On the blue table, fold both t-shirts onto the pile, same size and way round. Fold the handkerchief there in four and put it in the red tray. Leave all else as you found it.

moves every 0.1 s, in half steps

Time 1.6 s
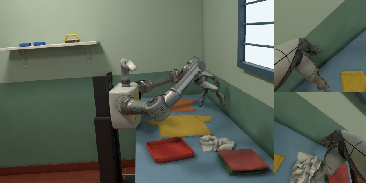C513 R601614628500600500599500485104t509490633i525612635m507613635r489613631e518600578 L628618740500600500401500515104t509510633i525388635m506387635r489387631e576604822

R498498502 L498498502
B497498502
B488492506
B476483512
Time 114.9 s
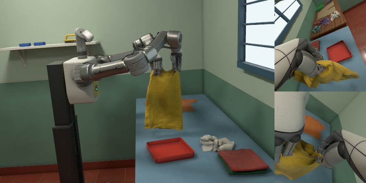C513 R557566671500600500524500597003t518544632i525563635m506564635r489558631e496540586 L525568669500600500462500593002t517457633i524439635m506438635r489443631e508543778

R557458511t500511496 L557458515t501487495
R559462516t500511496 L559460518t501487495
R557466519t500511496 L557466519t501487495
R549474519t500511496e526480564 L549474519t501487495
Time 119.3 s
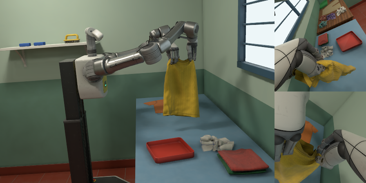C513 R587555704500600499524501597003t518544632i525563635m506564635r489558631e516534632 L555558703500600500462500593002t517457633i524439635m506438635r489443631e519538804

Rt500511496 Lt501487495
Rt500511496 Lt501487495
Rt500511496 Lt501487495
Rt500511496 Lt501487495
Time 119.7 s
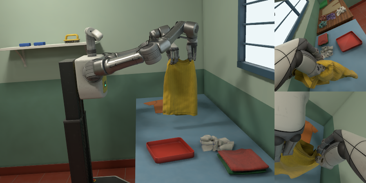C513 R587555703500600500524500597003t518544632i525563635m506564635r489558631e516534632 L554558702500600501462499593002t517457633i524439635m506438635r489443631e519538804

Rt500511496 Lt501487495
Rt500511496 Lt501487495
Rt500511496 Lt501487495
Rt500511496 Lt501487495
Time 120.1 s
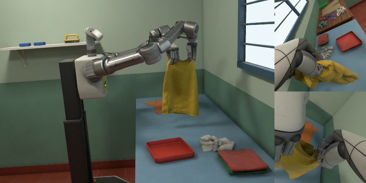C513 R587555703500600500524500597003t518544632i525563635m506564635r489558631e516534632 L554558702500600501462499593002t517457633i524439635m506438635r489443631e519538804

Rt500511496 Lt501487495
Rt500511496 Lt501487495
Rt500511496 Lt501487495
Rt500511496 Lt501487495
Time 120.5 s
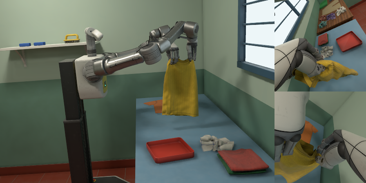C513 R587555703500600500524500597003t518544632i525563635m506564635r489558631e516534632 L554558702500600501462499593002t517457633i524439635m506438635r489443631e519538804

Rt500511496 Lt501487495
Rt500511496 Lt501487495
Rt500511496 Lt501487495
Rt500511496 Lt501487495
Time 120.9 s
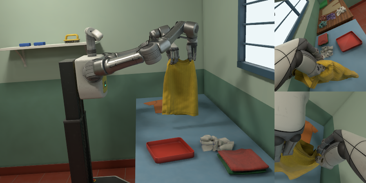C513 R587555703500600500524500597003t518544632i525563635m506564635r489558631e516534632 L554558702500600501462499593002t517457633i524439635m506438635r489443631e519538804

Rt500511496 Lt501487495
Rt500511496 Lt501487495
Rt500511496 Lt501487495
Rt500511496 Lt501487495
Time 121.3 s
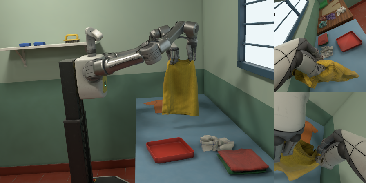C513 R587555703500600500524500597003t518544632i525563635m506564635r489558631e516534632 L554558702500600501462499593002t517457633i524439635m506438635r489443631e519538804

Rt500511496 Lt501487495
Rt500511496 Lt501487495
Rt500511496 Lt501487495
Rt500511496 Lt501487495
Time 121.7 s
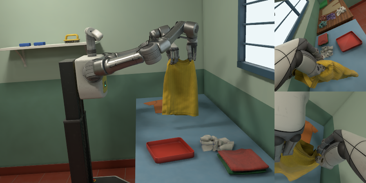C513 R587555703500600500524500597003t518544632i525563635m506564635r489558631e516534632 L554558702500600501462499593002t517457633i524439635m506438635r489443631e519538804

Rt500511496 Lt501487495
Rt500511496 Lt501487495
Rt500511496 Lt501487495
Rt500511496 Lt501487495
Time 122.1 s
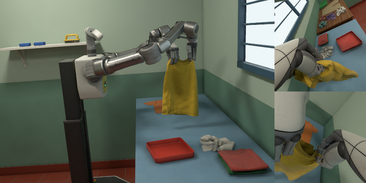C513 R587555703500600500524500597003t518544632i525563635m506564635r489558631e516534632 L554558702500600501462499593002t517457633i524439635m506438635r489443631e519538804

Rt500511496 Lt501487495
Rt500511496 Lt501487495
Rt500511496 Lt501487495
Rt500511496 Lt501487495
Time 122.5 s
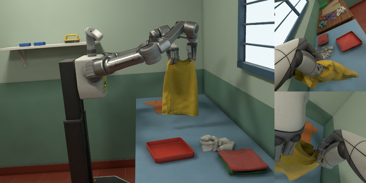C513 R587555703500600500524500597003t518544632i525563635m506564635r489558631e516534632 L554558702500600501462499593002t517457633i524439635m506438635r489443631e519538804

Rt500511496 Lt501487495
Rt500511496 Lt501487495
Rt500511496 Lt501487495
R494498506t500511496 L494498508t501487495
R491498515t500511496 L491498515t501487495
R486498527t500511496 L488498527t501487495
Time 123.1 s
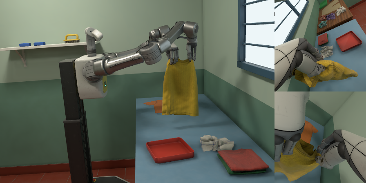C513 R586555704500600500524500597003t518544632i525563635m506564635r489558631e516534632 L554558703500600501462499593002t517457633i524439635m506438635r489443631e519539805

R482498537t500511496 L484498537t501487495
R479500545t500511496 L479500547t501487495
R477500553t500511496 L479500553t501487495
R477502555t500511496 L479500555t501487495
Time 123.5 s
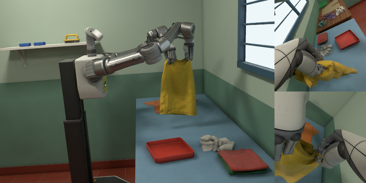C513 R583556713500600499524501597003t518544632i525563635m506564635r489558631e517534635 L550558712500600500462500593002t517457633i524439635m506438635r489443631e516540814

R479502557t500511496 L479500555t501487495
R479502555t500511496 L481502555t501487495
R479504553t500511496e508498529 L483502555t501487495
R481506551t500511496e508494531 L483504553t501487495
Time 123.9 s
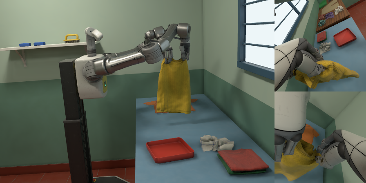C513 R578557725500600499524501597003t518544632i525563635m506564635r489558631e518534640 L547559724500600500462500593002t517457633i524439635m506438635r489443631e512542825

R483506553t500511496 L483504553t501487495
R485504553502500498500t500511496 L485504553t501487495
R487506551t500511496 L487504553t501487495
R487508551t500511496 L487506551t501487495
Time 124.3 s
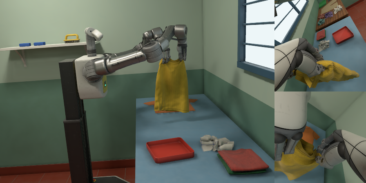C513 R576558736500600500524500597003t518544632i525563635m506564635r489558631e519533646 L544560736500600500462500593002t517457633i524439635m506438635r489443631e506543835

R487508551t500511496 L489508551t501487495
R487510551t500511496 L489510551t501487495
R489512549t500511496 L489512551t501487495
R489516549t500511496 L489516549t501487495e468510540
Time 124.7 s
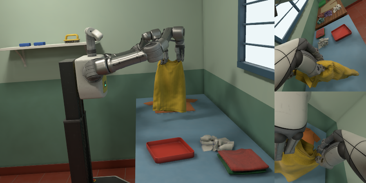C513 R574561747500600500524500597003t518544632i525563635m506564635r489558631e521534654 L541563747500600500462500593002t517457633i524439635m506438635r489443631e499546844

R489518551t500511496 L491518550t501487495e466510540
R491520550t500511496 L493522550500500502500t501487495e468512534
R493524548t500511496 L493524548t501487495
R493522544t500511496 L493522544t501487495
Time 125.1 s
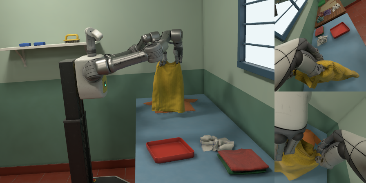C513 R572566759500600500524500597003t518544632i525563635m506564635r489558631e522536662 L540568758500600500462500593002t517457633i524439635m506438635r489443631e491548853

R494520540t500511496e502506536 L494520540t501487495
R494516530t500511496 L494516530t501487495
R495510520t500511496 L497510520t501487495
R498506508t500511496 L497504510t501487495
